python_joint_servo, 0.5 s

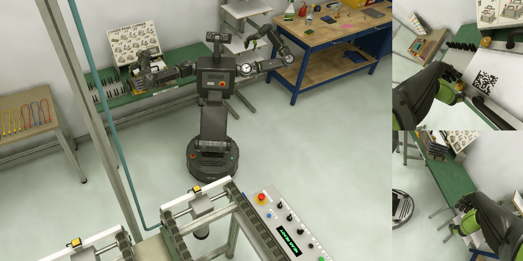R joints 129 78 -92 115 127 -83 -19, 337 -265 1173, 2 0 -100, 43 90 1, 46, tips 15 16 124, 21 78 125, 4 78 125, -13 78 122, -28 80 109. L joints 85 133 -79 120 61 -85 76, 135 650 1022, 0 0 -100, -3 -100 0, 41, tips 15 -19 124, 21 -75 125, 4 -75 125, -13 -75 121, -27 -76 109. Torso joints 410. Base. Camera -1790 -12 2442, 68 6 -73, 8 -100 -1
right.servo_j([2.246, 1.370, -1.605, 2.012, 2.215, -1.446, -0.339])
right.gripper.move(0.046)
right.move_thumb(0.015, 0.016, 0.124)
right.move_index(0.021, 0.078, 0.125)
right.move_middle(0.004, 0.078, 0.125)
right.move_ring(-0.013, 0.078, 0.122)
right.move_little(-0.028, 0.080, 0.109)
left.servo_j([1.478, 2.330, -1.371, 2.101, 1.067, -1.489, 1.328])
left.gripper.move(0.041)
left.move_thumb(0.015, -0.019, 0.124)
left.move_index(0.021, -0.075, 0.125)
left.move_middle(0.004, -0.075, 0.125)
left.move_ring(-0.013, -0.075, 0.121)
left.move_little(-0.027, -0.076, 0.109)
torso.move(0.410)
base.move(0.000, 0.000, 0.000)

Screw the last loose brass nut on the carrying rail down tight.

right.gripper.move(0.047)
right.move_thumb(0.014, 0.016, 0.125)
right.move_index(0.021, 0.077, 0.125)
left.servo_j([1.475, 2.320, -1.368, 2.100, 1.067, -1.494, 1.335])
left.gripper.move(0.025)
left.move_thumb(0.015, -0.027, 0.125)
left.move_index(0.021, -0.067, 0.125)
left.move_middle(0.004, -0.065, 0.125)
left.move_ring(-0.013, -0.067, 0.121)
left.move_little(-0.027, -0.066, 0.109)
base.move(0.000, 0.000, -0.001)
